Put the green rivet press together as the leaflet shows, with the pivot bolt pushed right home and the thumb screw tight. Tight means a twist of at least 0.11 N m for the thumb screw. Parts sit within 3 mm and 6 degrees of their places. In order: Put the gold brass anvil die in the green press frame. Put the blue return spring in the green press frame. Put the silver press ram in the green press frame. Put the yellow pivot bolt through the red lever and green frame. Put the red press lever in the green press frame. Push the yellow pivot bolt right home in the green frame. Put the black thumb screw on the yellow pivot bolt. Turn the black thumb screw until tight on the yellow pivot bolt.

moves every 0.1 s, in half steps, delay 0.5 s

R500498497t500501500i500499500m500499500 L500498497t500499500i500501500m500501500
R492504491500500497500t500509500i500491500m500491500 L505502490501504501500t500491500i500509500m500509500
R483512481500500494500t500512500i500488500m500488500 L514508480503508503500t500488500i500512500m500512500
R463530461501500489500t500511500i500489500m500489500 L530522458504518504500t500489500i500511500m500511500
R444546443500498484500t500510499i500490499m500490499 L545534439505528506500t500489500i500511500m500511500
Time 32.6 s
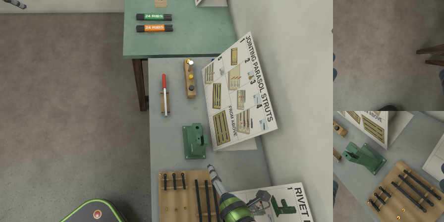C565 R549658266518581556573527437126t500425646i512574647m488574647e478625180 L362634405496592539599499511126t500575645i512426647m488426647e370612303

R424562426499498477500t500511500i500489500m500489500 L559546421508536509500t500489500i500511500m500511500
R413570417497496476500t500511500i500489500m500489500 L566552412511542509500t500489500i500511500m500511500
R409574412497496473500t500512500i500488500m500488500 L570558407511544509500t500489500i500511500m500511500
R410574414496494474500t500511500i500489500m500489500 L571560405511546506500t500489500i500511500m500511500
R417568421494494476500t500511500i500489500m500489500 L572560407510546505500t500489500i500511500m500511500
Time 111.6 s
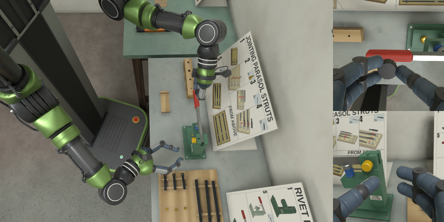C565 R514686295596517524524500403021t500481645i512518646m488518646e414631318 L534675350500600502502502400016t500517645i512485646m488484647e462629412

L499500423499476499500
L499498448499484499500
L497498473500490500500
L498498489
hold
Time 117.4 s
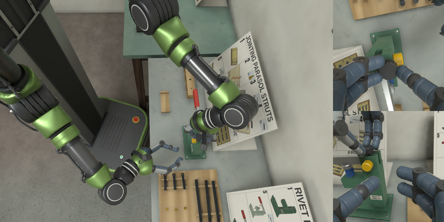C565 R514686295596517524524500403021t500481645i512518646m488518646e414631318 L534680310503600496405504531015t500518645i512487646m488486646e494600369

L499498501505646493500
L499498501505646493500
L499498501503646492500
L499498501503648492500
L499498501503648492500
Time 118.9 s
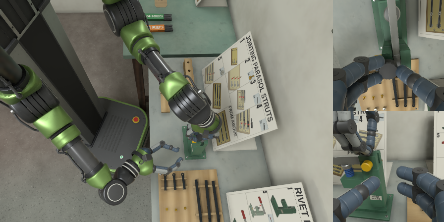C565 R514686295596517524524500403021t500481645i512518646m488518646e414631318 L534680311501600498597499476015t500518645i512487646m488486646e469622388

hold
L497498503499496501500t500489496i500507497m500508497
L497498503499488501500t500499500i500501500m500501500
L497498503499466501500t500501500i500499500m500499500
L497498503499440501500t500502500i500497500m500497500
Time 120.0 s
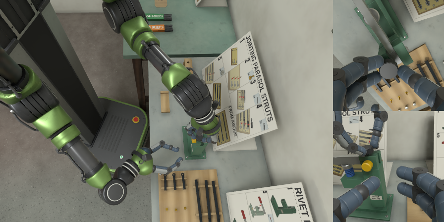C565 R514686295596517524524500403021t500481645i512518646m488518646e414631318 L534680311502600497586497449019t500521646i512485646m488484646e468624392

L501496501498362504500m500499500
L500496500498362504500
L500496503500362506500
L498496504500362506500
L500496506500362506500
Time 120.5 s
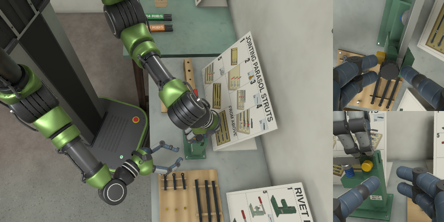C565 R514686295596517524524500403021t500481645i512518646m488518646e414631318 L534680311501600496594500533029t500524645i512478646m488479646e471618381

L500496506500360506500
L500496506497360505500
L500496506497360505500
L498496504497362505500
L498496504495362507500
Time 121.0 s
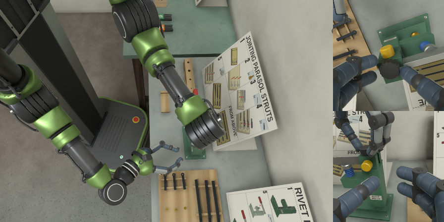C565 R514686295596517524524500403021t500481645i512518646m488518646e414631318 L534680310502600496526503597028t500523645i512478646m488478646e482605367

L498498504495362507500
L498498504495360507500
L497498503494360505500
L497498503494360505500
L497498503494362505500
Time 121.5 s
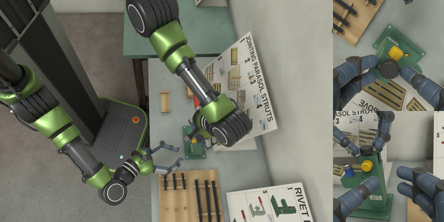C565 R514686295596517524524500403021t500481645i512518646m488518646e414631318 L534680310503600497434505575028t500523645i512478646m488478646e493595363

L497498503494362505500
L497498503494362505500
L496498504494360505500
L497498503494360502500
L497498503494360502500
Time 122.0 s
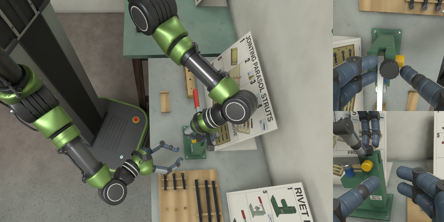C565 R514686295596517524524500403021t500481645i512518646m488518646e414631318 L534680310503600498401503487028t500523645i512478646m488478646e491606375

L499498501494362502500
L499498501494368502500
L499500499496394501500
L499502499496426498500
L499500499496460498500
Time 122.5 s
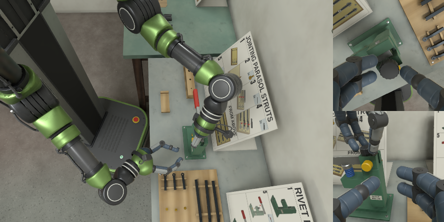C565 R514686295596517524524500403021t500481645i512518646m488518646e414631318 L534680311502600498456499410028t500523645i512478646m488478646e480619389

L499500501499482499500
hold
hold
hold
L497500503500504500500t500497500i500504500m500504500
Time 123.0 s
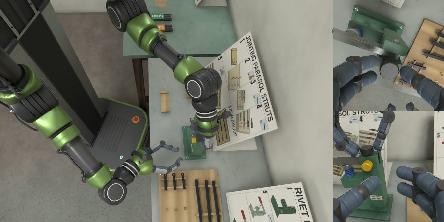C565 R514686295596517524524500403021t500481645i512518646m488518646e414631318 L534680311501600497537497407028t500523645i512478646m488478646e470624394

L497500503500510500500t500491500i500505500m500505500
L498500504501526499500t500496500
L500498503501546499500t500501500i500505500m500505500
L498500504503580497500i500505500m500505500
L498498504503610497500t500496499i500501500m500501500
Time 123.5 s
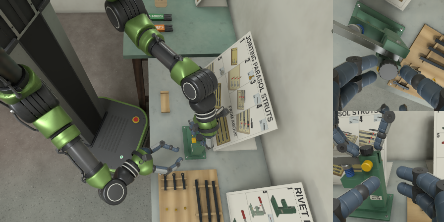C565 R514686295596517524524500403021t500481645i512518646m488518646e414631318 L534680311502600497544496410028t500523645i512478646m488478646e469624395

L500498503502632496500t500489497i500505498m500504498
L500496500500640497500t500481494i500509496m500509496
L500498500500642497500t500479492i500512495m500512495
L499496501501644499500
L500496503503644497500t500481492i500513495m500512495
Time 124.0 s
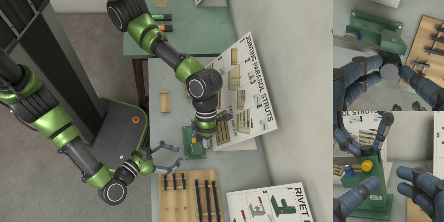C565 R514686295596517524524500403021t500481645i512518646m488518646e414631318 L534681311502600498515498401020t500522645i512485647m488485647e471624394

L500496503503644497500
L500496503503644497500
L500496503504644496500
L500496503504642496500
L500496503506642495500
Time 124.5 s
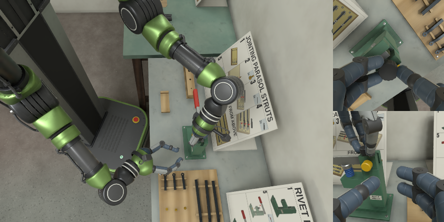C565 R514686295596517524524500403021t500481645i512518646m488518646e414631318 L534681310503600497426500432015t500518645i512486646m488486646e483617386

L500496503506644495500
L500496503506644495500
L500496503506644495500
L499496501505644493500
L499496501505644493500
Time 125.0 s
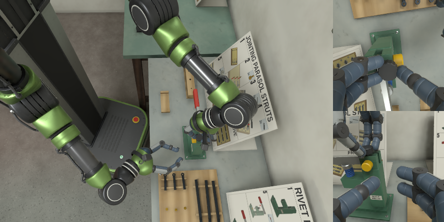C565 R514686295596517524524500403021t500481645i512518646m488518646e414631318 L534681311503600496404504526015t500518645i512486646m488486646e493602372

L499496501503644492500
L499496501503644492500
L499496501503644492500
L499496501505646490500
L499496501503646492500
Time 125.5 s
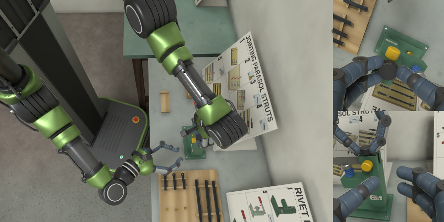C565 R514686295596517524524500403021t500481645i512518646m488518646e414631318 L534681311501600496471504595015t500518645i512486646m488486646e491596362

L499496501502646490500
L497496503501644492500
L497496503501644492500
L497496503501644492500
L497496503501642492500
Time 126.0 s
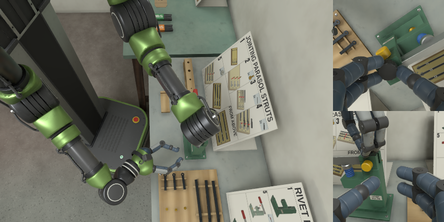C565 R514686295596517524524500403021t500481645i512518646m488518646e414631318 L534681311500600497565502576015t500518645i512486646m488486646e479610371

L497494503501636492500
L497494503498600491500
hold
hold
hold
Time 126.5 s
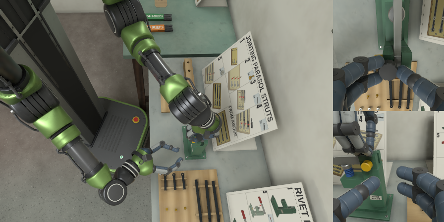C565 R514686295596517524524500403021t500481645i512518646m488518646e414631318 L534681311500600498599500485015t500518645i512486646m488486646e470621386

hold
hold
L497498503500500500500
hold
hold
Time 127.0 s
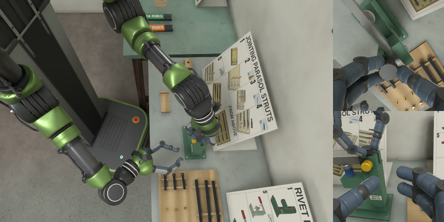C565 R514686295596517524524500403021t500481645i512518646m488518646e414631318 L534681311502600498577497436015t500518645i512486646m488486646e468624393

hold
L498496504499496499500t500487495i500508497m500508497
L498494504497488500500t500497499i500502499m500502499
L498494504497466500500t500501500i500499500m500499500
L498496504496440501500t500502500i500498500m500498500
L499496501497408503500t500502500i500496500m500496500
L499498501497384503500t500502500i500496500
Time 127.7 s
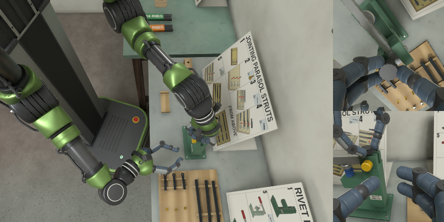C565 R514686295596517524524500403021t500481645i512518646m488518646e414631318 L534681311502600498577497436015t500518645i512486646m488486645e468624393

L500498500497368503500
L500496500499362501500t500501499
L501496499499360501500
L501496499499362501500t500499499i500498500m500498500
L501496501498362504500t500499500i500497500m500497500
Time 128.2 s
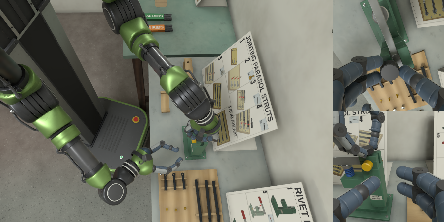C565 R514686295596517524524500403021t500481645i512518646m488518646e414631318 L534681311501600497594498467022t500522646i512484646m488484646e468624391

L500496503498362504500i500497501m500497501
L500496503498362504500t500500501
L500496503498362504500
L501496504500362506500m500499500
L500496506498360507500
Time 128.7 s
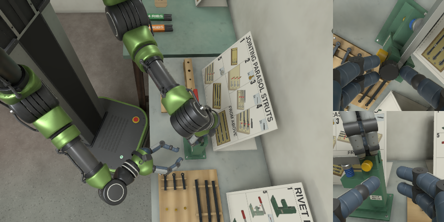C565 R514686295596517524524500403021t500481645i512518646m488518646e414631318 L534681310502600496581501559025t500523645i512481646m488481646e473616378

L500494506497360505500
L500496506497360505500
L498496504497362505500
L498496504495362507500
L498496504495362507500
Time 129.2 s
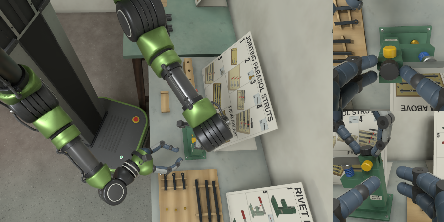C565 R514686295596517524524500403021t500481645i512518646m488518646e414631318 L534681310503600496497504600028t500523646i512478647m488478647e485602364

L498498504494362505500
L497498503494362505500
L497500503494360505500
L497498503494360505500
L497498503494360505500
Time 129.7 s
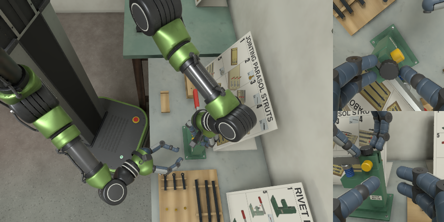C565 R514686295596517524524500403021t500481645i512518646m488518646e414631318 L534680310503600497415504553028t500523646i512478647m488478646e494595364

L497498503494360505500
L497498503494362505500
L497498503496362504500
L497498503494362502500
L497498503494360502500
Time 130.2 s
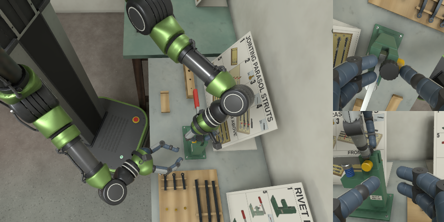C565 R514686295596517524524500403021t500481645i512518646m488518646e414631318 L534680310503600498409502459028t500523646i512478647m488478646e489609378

L499498501494366502500
L497498500496394501500
L499498499496426498500
L499498499497460497500
L499500501499482499500
